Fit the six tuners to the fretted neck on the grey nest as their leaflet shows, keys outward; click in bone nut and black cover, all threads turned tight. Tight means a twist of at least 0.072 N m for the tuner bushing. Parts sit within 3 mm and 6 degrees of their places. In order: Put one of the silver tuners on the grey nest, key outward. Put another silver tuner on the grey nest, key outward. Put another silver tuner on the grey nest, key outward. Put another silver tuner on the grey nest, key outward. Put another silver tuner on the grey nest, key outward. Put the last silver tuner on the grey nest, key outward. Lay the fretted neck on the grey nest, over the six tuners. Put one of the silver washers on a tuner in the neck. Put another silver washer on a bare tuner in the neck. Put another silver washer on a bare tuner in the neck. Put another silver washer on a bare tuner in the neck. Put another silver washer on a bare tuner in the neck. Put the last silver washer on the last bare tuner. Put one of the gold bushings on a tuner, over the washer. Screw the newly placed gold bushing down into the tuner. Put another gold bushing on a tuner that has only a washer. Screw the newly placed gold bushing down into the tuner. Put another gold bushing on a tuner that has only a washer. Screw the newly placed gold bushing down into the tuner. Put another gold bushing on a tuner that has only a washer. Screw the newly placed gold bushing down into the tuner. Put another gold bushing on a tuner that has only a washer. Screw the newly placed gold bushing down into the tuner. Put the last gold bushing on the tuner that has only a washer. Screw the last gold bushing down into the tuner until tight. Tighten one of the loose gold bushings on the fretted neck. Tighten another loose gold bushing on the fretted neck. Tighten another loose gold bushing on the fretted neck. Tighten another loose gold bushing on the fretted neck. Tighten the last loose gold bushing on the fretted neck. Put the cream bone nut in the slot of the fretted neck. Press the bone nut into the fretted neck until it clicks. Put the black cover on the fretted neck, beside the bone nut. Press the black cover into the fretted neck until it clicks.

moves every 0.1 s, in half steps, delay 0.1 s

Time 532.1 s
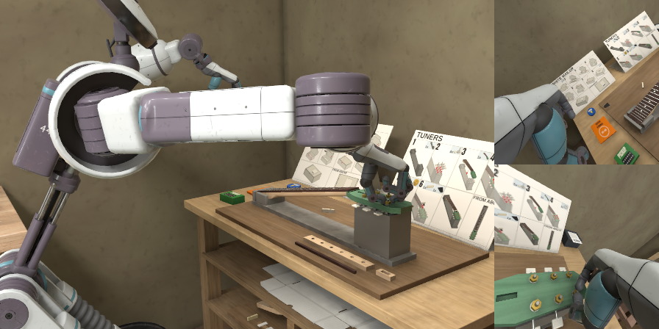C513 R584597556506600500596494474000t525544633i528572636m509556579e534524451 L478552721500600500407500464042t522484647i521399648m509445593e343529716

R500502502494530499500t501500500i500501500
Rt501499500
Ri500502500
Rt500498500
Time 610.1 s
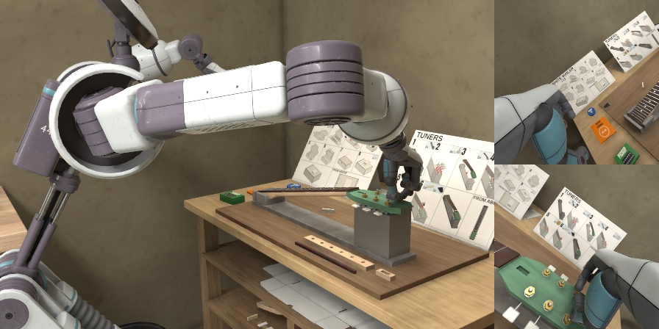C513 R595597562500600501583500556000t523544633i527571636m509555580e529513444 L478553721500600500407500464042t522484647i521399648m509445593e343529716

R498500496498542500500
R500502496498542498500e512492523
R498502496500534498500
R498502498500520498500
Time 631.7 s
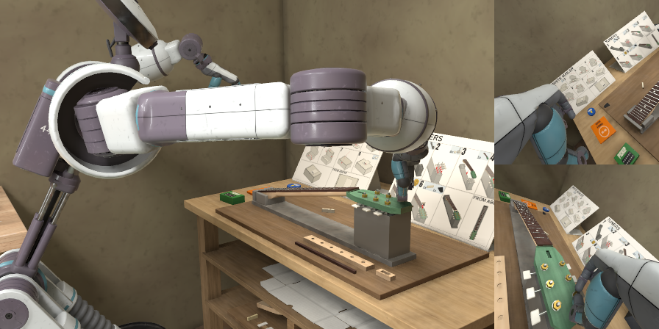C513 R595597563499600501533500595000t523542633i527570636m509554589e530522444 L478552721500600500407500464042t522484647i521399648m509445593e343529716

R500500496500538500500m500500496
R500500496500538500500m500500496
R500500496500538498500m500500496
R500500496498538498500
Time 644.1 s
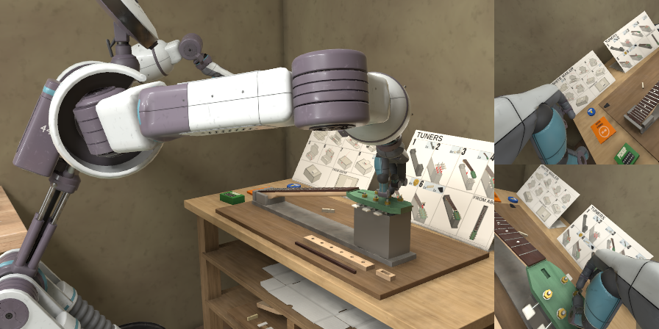C513 R590597571500600499556500583006t524540633i526577636m508554593e532516448 L478552721500600500407500464042t522484647i521399648m509445593e343529716

R502502500502482502500i500499500
Rt500504500i500495500
R500500500502502500500t500505500i501495500
R498500500500504500500i501495500
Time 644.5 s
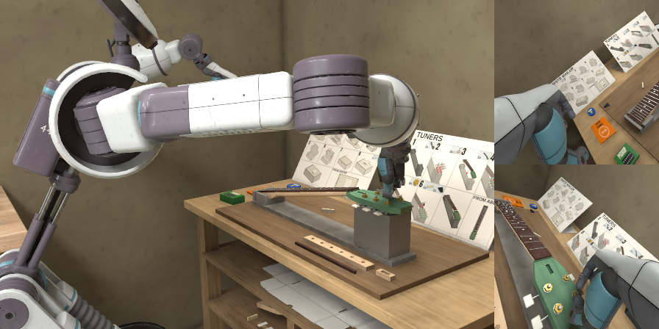C513 R590597571500600500545500589002t524542633i527574636m508554593e532518448 L478552721500600500407500464042t522484647i521399648m509445593e343529716

R498500500500504500500t500503501i501495500
Rt500497500i500495500
R500500500500504500500t501502498i501496497
Rt502508495i502491494m500500497
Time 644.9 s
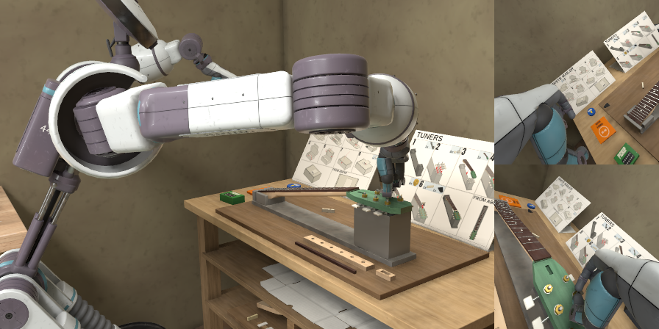C513 R590597571500600500547500588000t524543633i527570637m508554593e532518447 L478552721500600500407500464042t522484647i521399648m509445593e342529716

R500500498500504500500t502515493i503487491m500499496
R500500498500512500500t502515493i503486491m500500496
R500500498500524500500t502516493i502484491m500500496
R498500500500532500500m500500496e500486504
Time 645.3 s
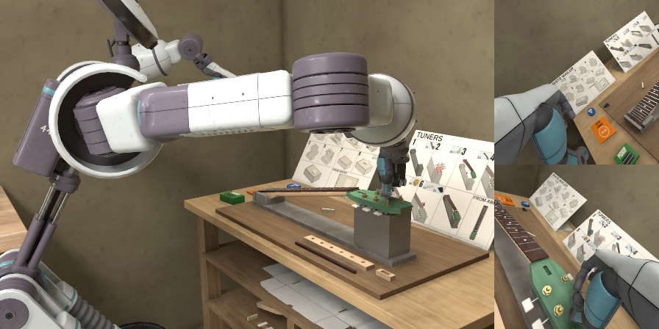C513 R590597571499600500554500584000t525544633i532570636m508554588e532517447 L478552721500600500407500464042t522484647i521399648m509445593e343529716

R496500500500534500500t501516492m500500496
R496502500498536500500m500500496
R498502500498536500500e505488512
R498502500500538500500t503516491m500500496
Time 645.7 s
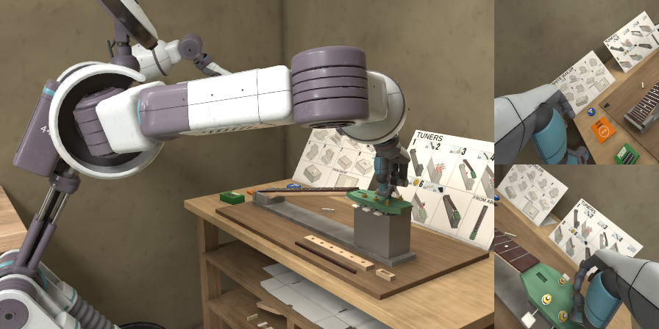C513 R590597571499600500573500568000t523544634i532570636m509554583e532515448 L478552721500600500407500464042t522484647i521399648m509445593e343529716

R498502500500538498500
R498502500498540498500
R498502500498540500500t504516491m500502498
R498502500498540500500e513492529
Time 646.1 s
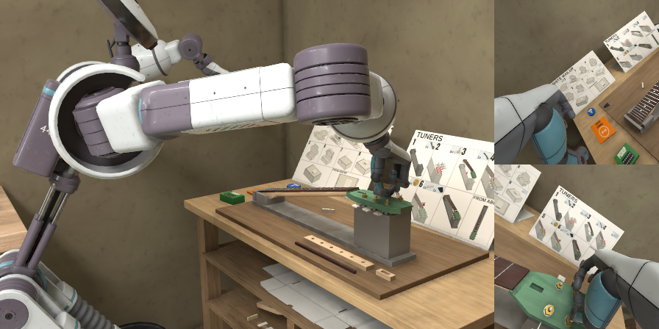C513 R590596571500600501589500545000t523544634i532570636m509554580e533514450 L478552721500600500407500464042t522484647i521399648m509445593e343529716

R498502500498542500500
R498502500500532500500
R500502500500516500500t506515492
R500502500498506500500t503507497i498492496
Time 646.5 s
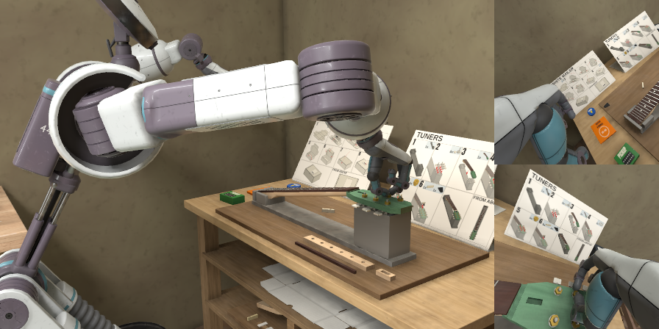C513 R589597570499600501598501522000t522544634i533570636m509556578e535514455 L478553721500600500407500464042t522484647i521399648m509445593e343529716

R500500500498504500500t500499500i500500501
R500500500500504500500i500501500
R500502500500504500500t500499500i501501500
R500500500500504500500t500498500i500502500m500500501
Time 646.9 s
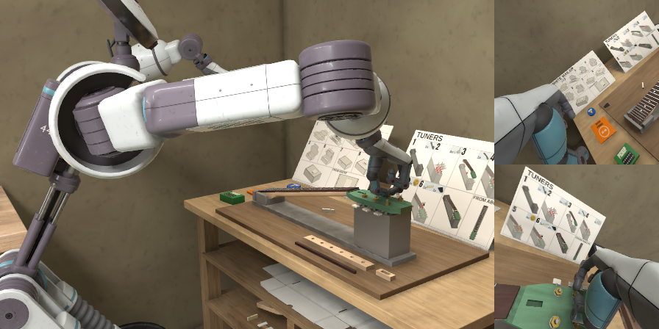C513 R589597570499600501598501519000t522543634i532570637m509556578e536513456 L478553721500600500407500464042t522484647i521399648m509445593e343529716

Rt501496500i498506500m500499506
R500498500500502500500t502496500i496506499m500500507
R500500500t502498500i496504499m500500507
Rm500500507
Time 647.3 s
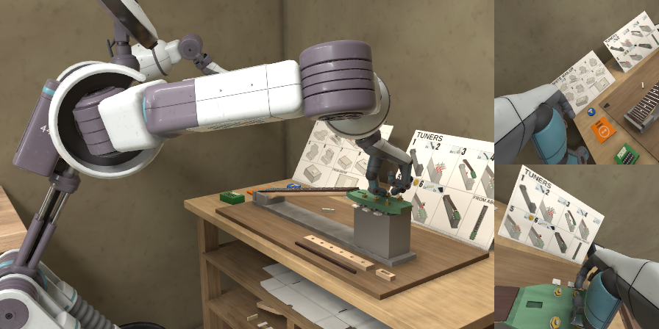C513 R589596570499600501599501517006t523539634i529576636m509556584e536513456 L478552721500600500407500464042t522484647i521399648m509445593e343529716

Ri498500499m500499506
Rm500499505
R500500500500484500500
R500500500500460500500e486500473
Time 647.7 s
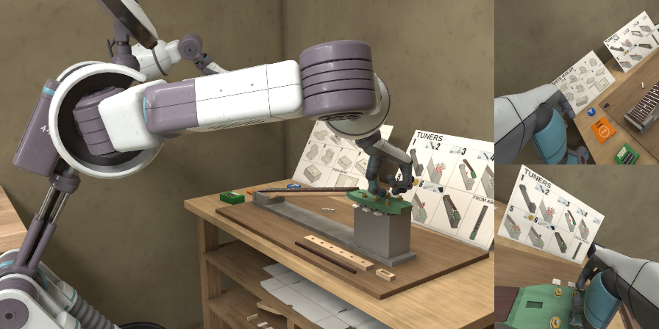C513 R589597571499600501598501518006t524539634i527576635m508554592e536513457 L478552721500600500407500464042t522484647i521399648m509445593e343529716

R502500500500448500500
R502498500502444500500
R502502498502460500500t499501499
R502504498502482500500e495500491
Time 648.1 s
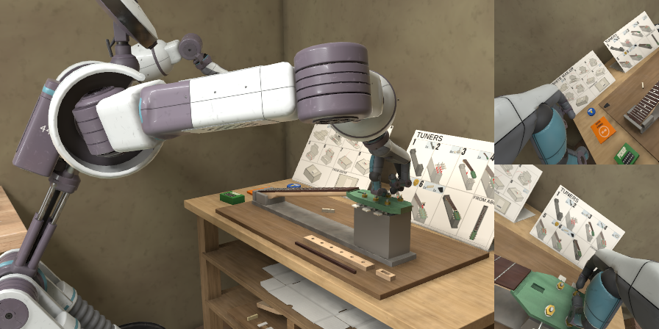C513 R589596571500600500585501552006t525539634i527576635m509554593e533514451 L478552721500600500407500464042t522484647i521399648m509445593e342529716

Rt500505500i500496501
R500502500502502500500
R500500500i500495500
R500502500500504500500t500503500i500494500
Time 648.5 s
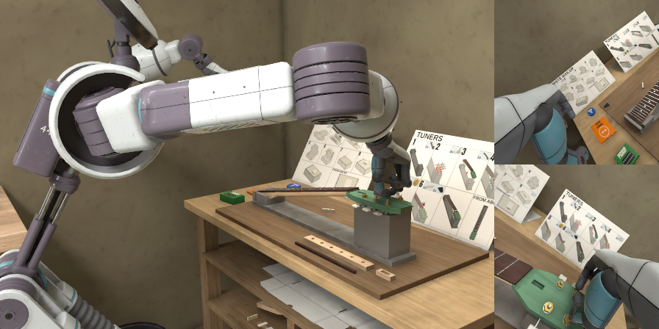C513 R590597571499600501584500555000t524543633i527573636m509554593e532514450 L478553721500600500407500464042t522484647i521399648m509445593e343529716

R500502500t500498500i501494500
R500502500500504500500t500500499i500498499
R498502500t501507496i501493495m500500498
R498502500500504500500t502513493i503489492m500499496
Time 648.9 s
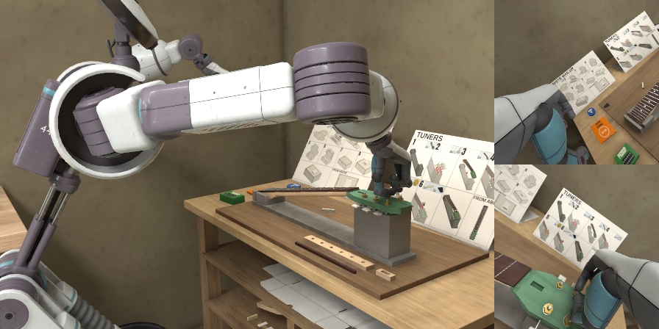C513 R590597571499600501585500552000t524543633i527570636m509554592e533514450 L478553721500600500407500464042t522484647i521399648m509445593e343529716

R498500500500514500500t502516492i503485491
R498500500500528500500m500500496
R498500500498536498500t502516492i502484490m500500496
R498500498498538498500t504516492m500500496e512494525
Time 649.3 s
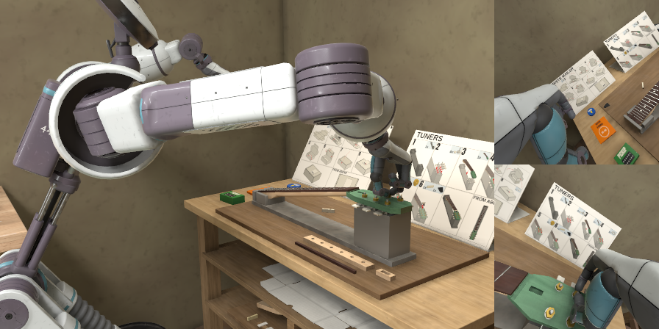C513 R590597571499600501592501540000t523544633i528571636m509554587e533514451 L478552721500600500407500464042t522484647i521399648m509445593e343529716

R496502502500538500500m500500496
R498502502500538500500
R498502504498538498500i494487491m500500496e515490535
R498502504498538498500
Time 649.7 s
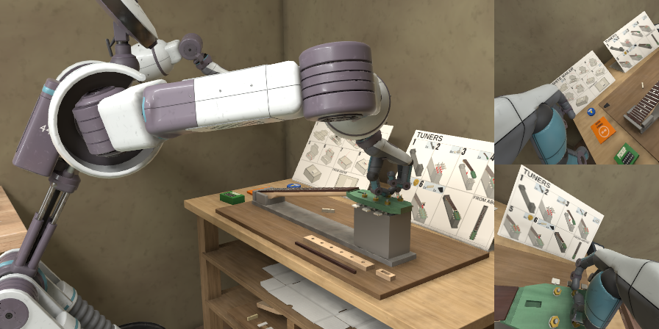C513 R589597570499600501599501514000t522544634i537568636m509554583e536514456 L478552720500600500407500464042t522484647i521399648m509445593e343529716

R500500502498538500500t506516491i495485490m500501497
R500500498498540500500
R498502496498540500500e514490541
R498502498498538500500t509516491m500501499
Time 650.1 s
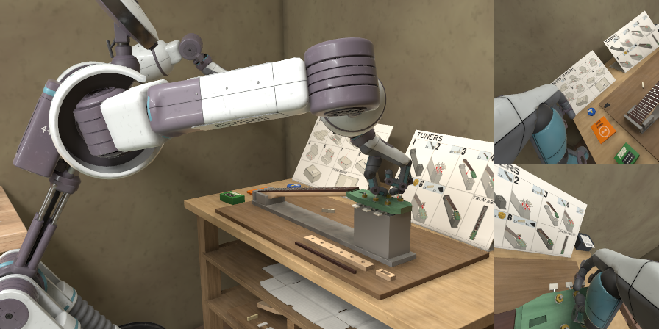C513 R589597571500600501599501486000t520544633i532570636m509555579e539513463 L478553721500600500407500464042t522484647i521399648m509445593e343529716

R498502498498538500500
R498502498498538500500
R498502496498530500500
R500502496498516502500t508515492i498484490
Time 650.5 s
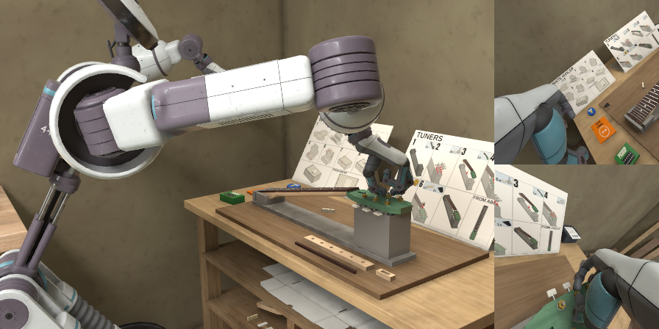C513 R589597571500600501592500460000t520544633i532570636m509556578e541512471 L478553721500600500407500464042t522484647i521399648m509445593e343529716

Rt504507497i498492496
R499500494500504500500t500500499i501500500
R497500492500504500500t500499500i501501500
R499500494500504500500
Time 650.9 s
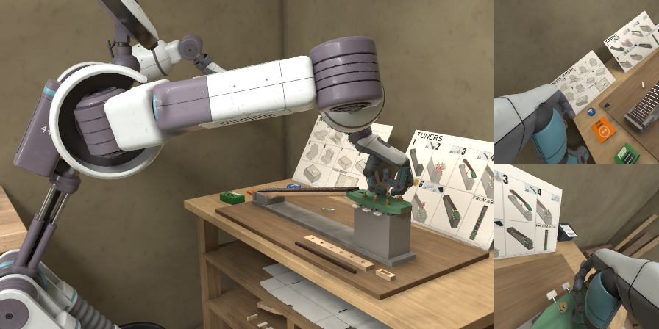C513 R589597571500600501589500455000t521544633i532570636m509556578e542512474 L478553721500600500407500464042t522484647i521399648m509445593e343529716

R498500498500504500500t500499500i501501500
R500500502500504500500t500498500i500503500m500499502
Rt501495500i498506500m500499505
Rt503497500i497505499m500500507
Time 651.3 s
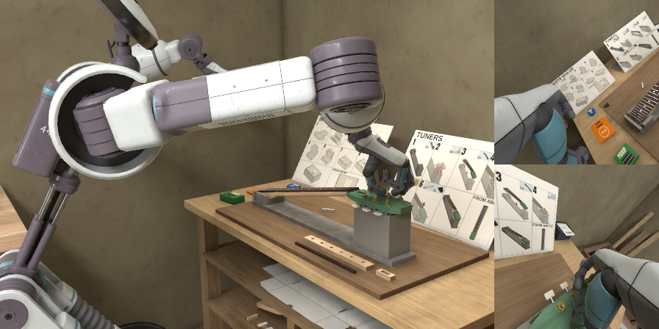C513 R588597570500600500588501453002t521542633i532573636m509555580e542512474 L478552721500600500407500464042t522484647i521399648m509445593e343529716

Ri497503499m500500507
Rm500500507
Ri498500500m500499506
Rt501500500i498500500m500500505
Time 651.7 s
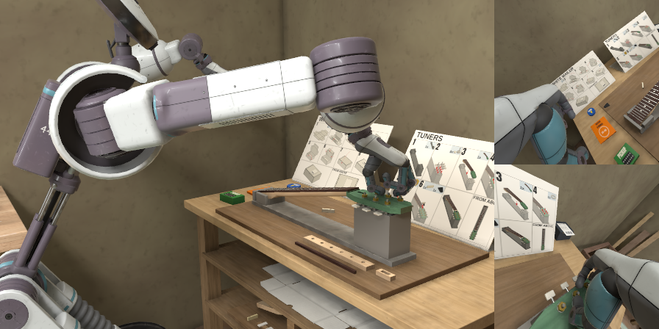C513 R588597570500600500588501453006t523539633i529577635m509555589e542512474 L478552721500600500407500464042t522484647i521399648m509445593e343529716

R500500500500488500500i498500500e495492488
R502500498500454500500
R502500498500422500500e475500425
R502500496502408500500
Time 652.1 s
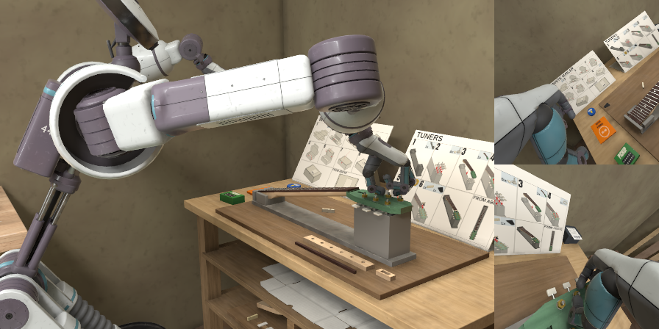C513 R589597571499600500596500473006t524539633i526577635m509555593e541512471 L478553721500600499407500464042t522484647i521399648m509445593e343529716

R502498498504406500500e464510410
R502500498504408502500
R502500502504412500500e471500443
R504502502504422500500
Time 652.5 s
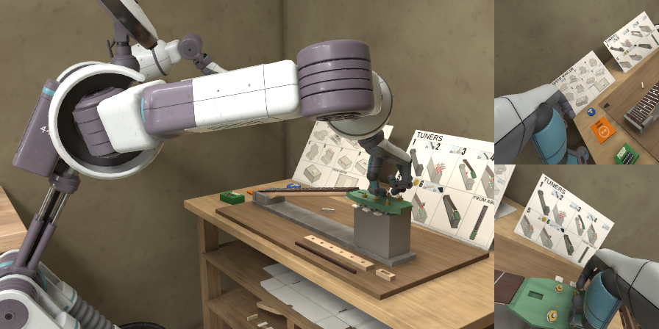C513 R589596570499600499592501540006t524539633i526577635m509555593e535513454 L478552721500600500407500464042t522484647i521399648m509445593e343529716

R504502500504432500500e484498472
R502504498504438502500
R504498500504440502500
R502498502502442502500
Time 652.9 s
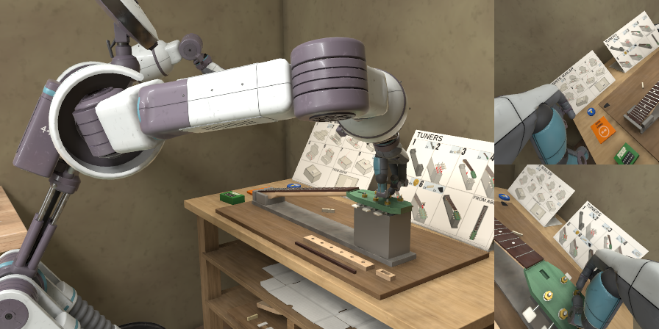C513 R589597571500600499561501579006t524539633i526577635m509555593e532512449 L478553721500600500407500464042t522484647i521399648m509445593e343529716

R502500504502444500500e506546497
R500502504504462500500e504550496 Le502506502
R500504502502484502500t500501500i500499500e502534496
Rt500505500i501495500
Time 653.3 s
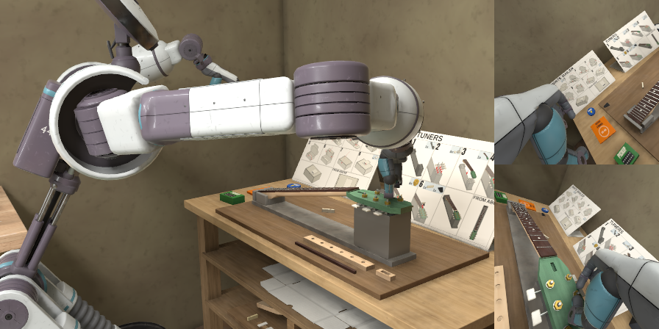C513 R590597571500600500533499594006t524539633i526577635m509555593e532520448 L478552721500600500407500464042t522484647i521399648m509445593e343530716

R498504498500502502500
R500500500500504500500t500504500i501495500
R500500500500504500500t500503500i500495500
Rt500498500i500495500
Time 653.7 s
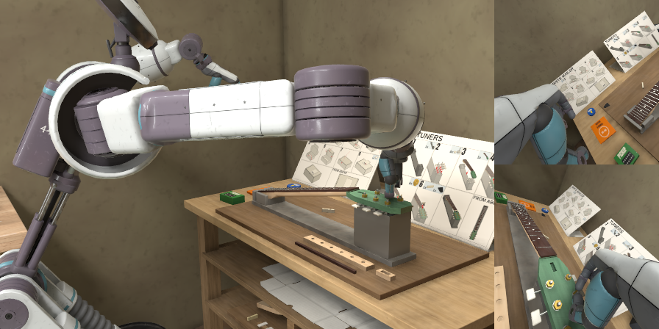C513 R590597571500600500534500594000t524543634i527571636m509555593e532521448 L478552721500600500407500464042t522484647i521399648m509445593e343530716

R500500500500504500500t500501498i500498498
Rt501508495i502493495m500500497
R500500498500504500500t502514493i503488492m500499496
R500500498500514500500t502516492i503486491m500500496
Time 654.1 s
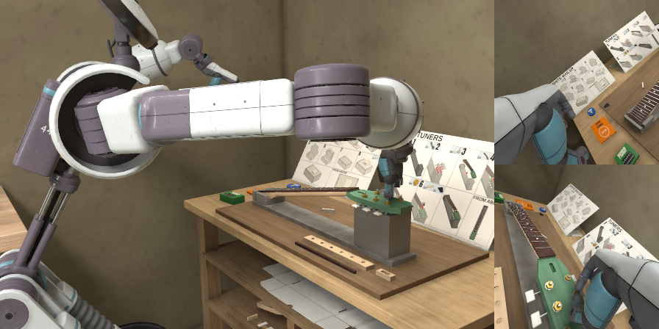C513 R590597571500600500536500593000t524543633i528571636m509555591e532521447 L478553721500600500407500464042t522484647i521399648m509445593e343530716

R498500498500528500500t502516492i502485491m500500496
R498500498500536500500t501516492m500500496
R498500498500538500500i501484491m500500496
R500500498500540500500m500500496
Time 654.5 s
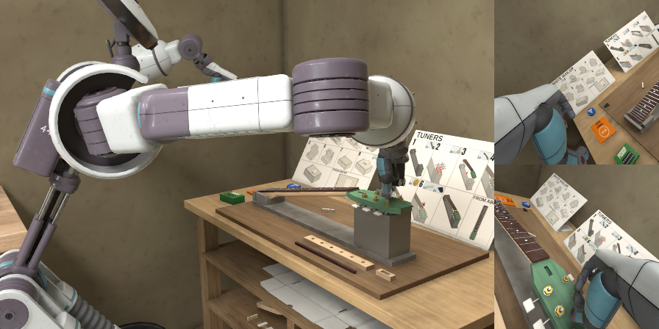C513 R590597571499600500554500584000t522544634i528571636m509554586e532519447 L478552721500600500407500464042t522484647i521399648m509445593e343530716

R500502496500540500500
R500502496500538498500t506517491m500500496
R500502496498538498500e505494511
R498502498498538500500
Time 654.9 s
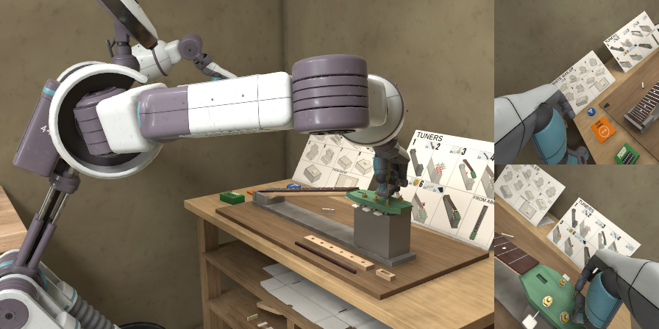C513 R590597571499600501575500566000t521544634i527571636m509555581e532518447 L478553721500600500407500464042t522484647i521399648m509445593e343530716

R498502498498538500500m500501498
R498502498498538500500e510494521
R498502500498538500500
R496502500498538500500
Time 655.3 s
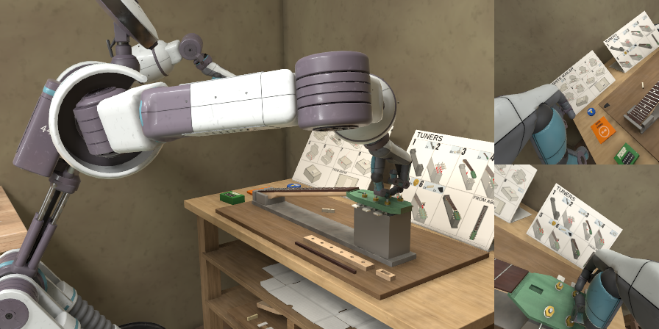C513 R590597570499600501591501542000t521544634i527570636m509555579e533517450 L478553721500600500407500464042t522484647i521399648m509445593e343530716

R496502502498538498500
R496502502498528498500
Rt507514493i502487493
R498502502500504500500t503506497i501494497
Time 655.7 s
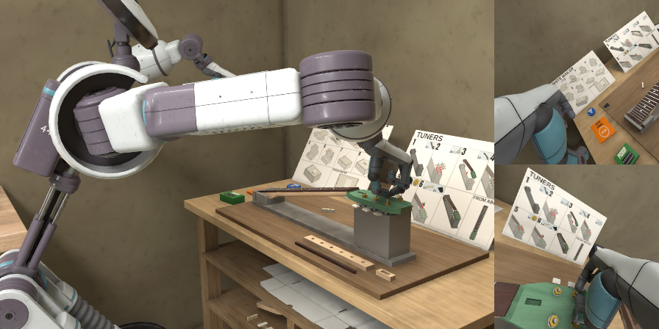C513 R589597570499600501598501521000t520544634i527570636m509556578e535517454 L478553721500600500407500464042t522484647i521399648m509445593e343530716

R496500502500504500500t501500500i501500500e501492506
Rt500499500i500501500
R498502504498502500500t500498500i500501500
R498502502500504500500i500501500
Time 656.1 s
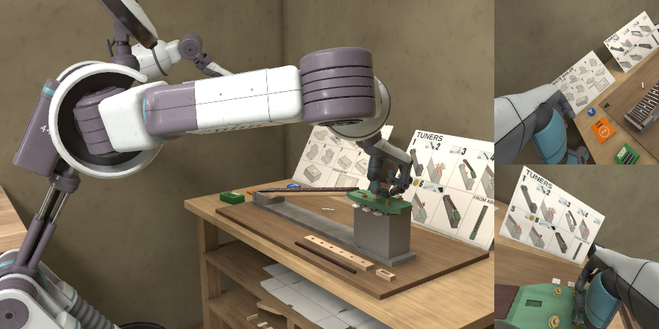C513 R589597570499600501598501518000t520544634i527571636m509556578e536516455 L478552721500600500407500464042t522484647i521399648m509445593e343530716

Rt500496500i500503500
Rt501495500i499507499m500499503
Rt502496500i499505499m500500507
Rt503498500m500500507
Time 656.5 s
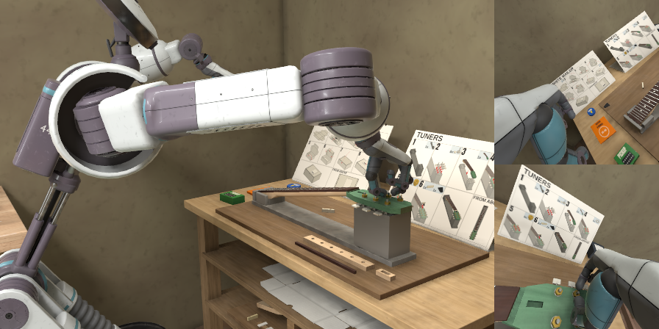C513 R589597570499600501599501517006t521539634i527576635m509555580e536516456 L478552721500600500407500464042t522484647i521399648m509445593e343530716

Rt503501500m500500508
R500498500500498500500m500500507
R502498502500470500500m500499506
R502500502500434500500e480498460 Le500502500
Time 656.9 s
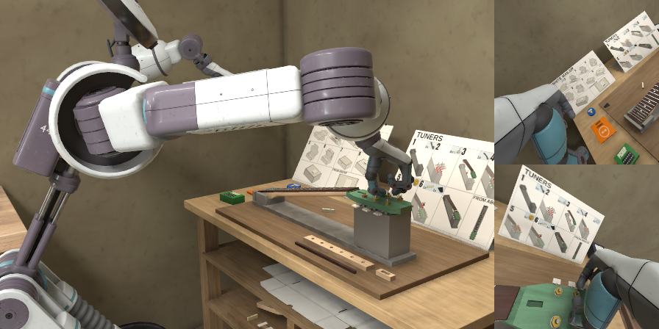C513 R589597571499600501598501520006t524539634i526577635m509555591e536516456 L478553721500600500407500464042t522484647i521399648m509445593e343530716

R502502498500422500500m500500501e477488462
R504500496502428500500
R504502500504434500500t499500499
R504502500504438500500
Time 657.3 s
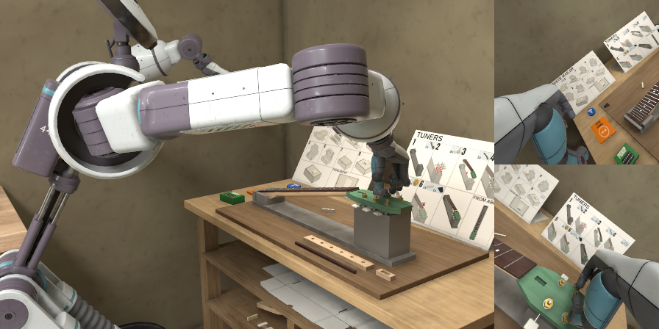C513 R589596571500600499575501566006t524540634i526577635m509554592e532515449 L477552721500600500407500464042t522484647i521399648m509445593e343530716

R504500502502440502500e498510496
R502498502502442502500
R500500504504450502500
R500502502502472502500
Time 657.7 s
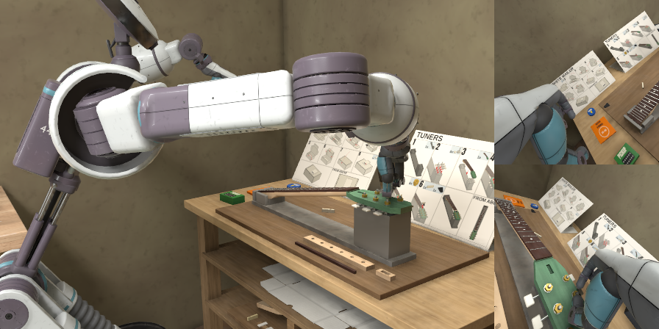C513 R590596571500600500540500592006t524540633i526577635m509554592e532517448 L478552721500600500407500464042t522484647i521399648m509445593e343530716

R502502500t500502500i500498500
Rt500504500i500495500
R500500500502502500500
R500500500500504500500t500503500i501495500
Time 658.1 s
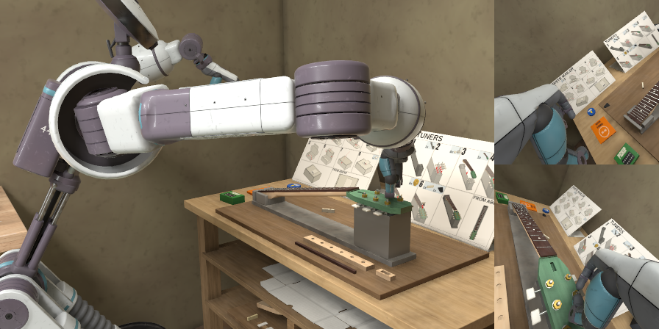C513 R590597571499600500533500594002t524542633i527574635m509554592e532520448 L478552721500600500407500464042t522484647i521399648m509445593e343530716

R500500500500504500500t500503500i501495500
Ri501495500
R500500500500502500500t500502498i500497498
R498502500500504500500t501508495i501492494m500500497
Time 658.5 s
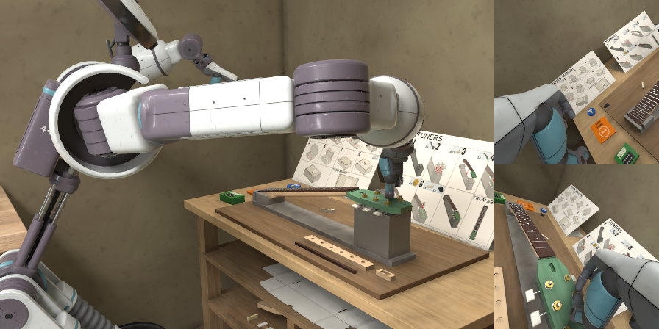C513 R590596571499600500535500594000t524543634i527571636m509554592e532520448 L478552721500600500407500464042t522484647i521399648m509445593e343530716

R498502500500508500500t502514492i503487491m500499496
R500500498500520500500t502515493i503486492m500500496
R498500498500532500500t502516492i502485491m500500496
R498500498500538500500m500500496
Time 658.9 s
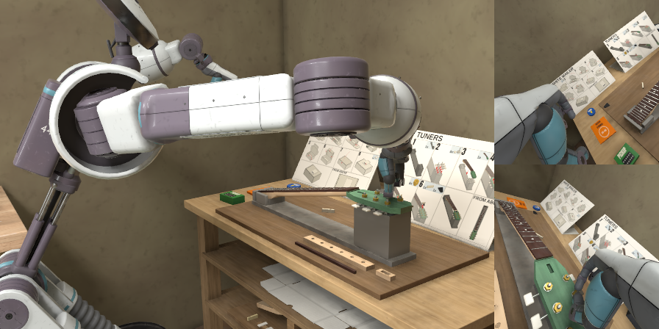C513 R590597571499600501545500589000t524544633i528571636m509554588e532519447 L478552721500600500407500464042t522484647i521399648m509445593e343530716

R500500498500538500500t504516492i504484491m500500496
R500500498498538500500m500500496
R500500496498540498500
R500500498500540498500m500500496
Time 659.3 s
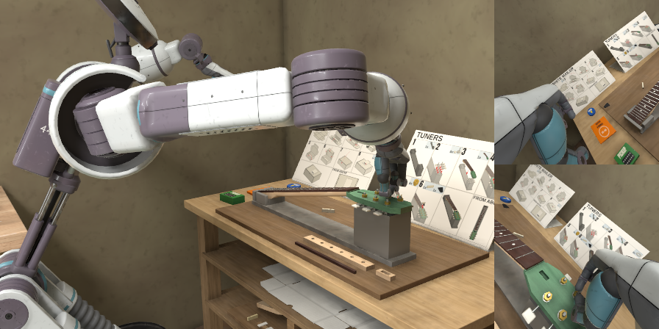C513 R590597571499600500568501574000t521544633i527571636m509554583e532516447 L478552721500600500407500464042t522484647i521399648m509445593e343530716

R500500498500538500500
R498502498498538500500e507494513
R498502500498538498500t506516492m500502499
R498502500498538500500
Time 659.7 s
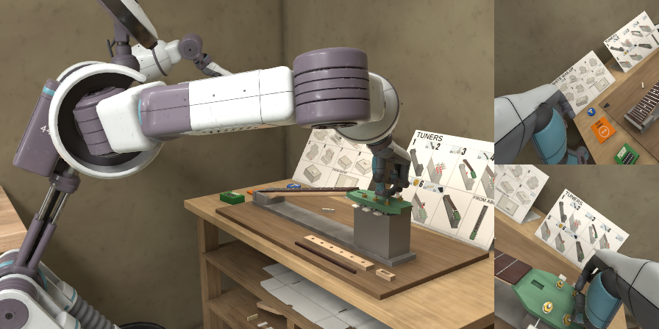C513 R590597570499600501586500552000t521544633i527571636m509554579e532516449 L478552721500600500407500464042t522484647i521399648m509445593e343530716

R498502500500538500500
R498502500498538500500e512490525
R496502502498534500500
R496502504498520500500t508516491i503486491
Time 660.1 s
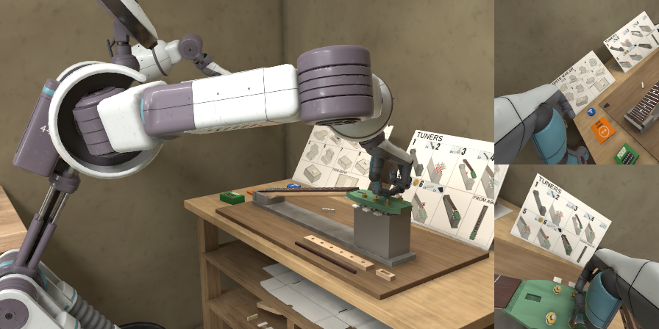C513 R590596570499600501597501526000t520544634i527570636m509556579e534515453 L478552720500600500407500464042t522484647i521399648m509445593e343530716

R498502504498508500500t506511495i502491495
R498502504500504500500t501502499i500498499
Rt499499500i498500500
R496500504498502500500i499501500
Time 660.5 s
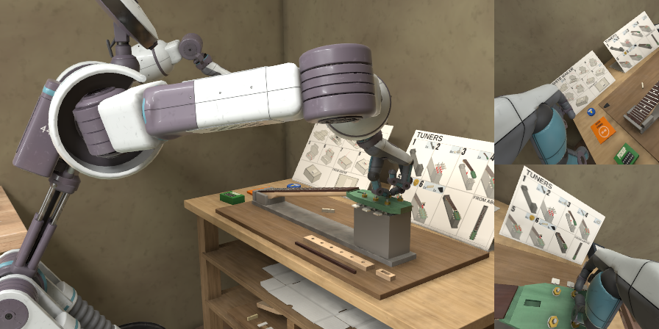C513 R590596570499600501598501519000t520544634i528570636m509556579e536514455 L478552720500600500407500464042t522484647i521399648m509445593e343530716

R496500504498504500500t500498500i499502500
hold
R500502500500502500500t500496500i499504500
Rt502496500i499506500m500499505
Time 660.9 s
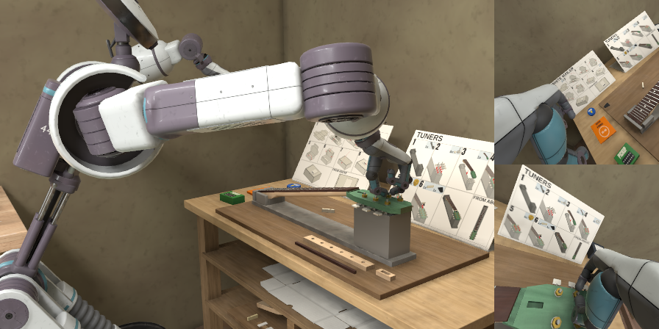C513 R589596571499600500599501517002t520542634i527572636m509556579e536514457 L478553721500600500407500464042t522484647i521399648m509445593e343530716

Rt503498500m500498509
Rt503500500m500498509
Rm500500507
R500494500500498500500t501500500m500500505
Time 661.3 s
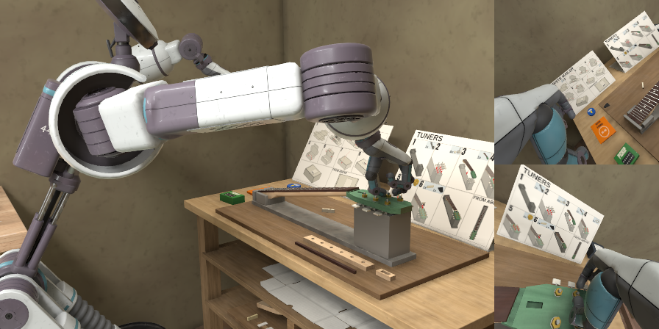C513 R589597570499600500599501516006t523539634i526577636m509554588e536514457 L478552721500600500407500464042t522484647i521399648m509445593e343530716

R498482504500492500500t501500500
R493474511500480500500
R488482523500460500500e493490489
R483494533502446500500e493498487
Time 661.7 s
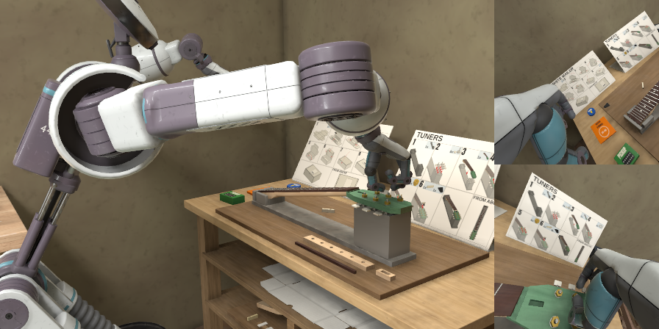C513 R588593572499600500596501527006t524539633i526578636m509554592e535514455 L478552721500600500407500464042t522484647i521399648m509445593e343530716

R483500537502442500500m500500501e495502489 Le496494498
R485508531502448500500e498504496
R492516519502468500500e500508496
R495526506502486502500
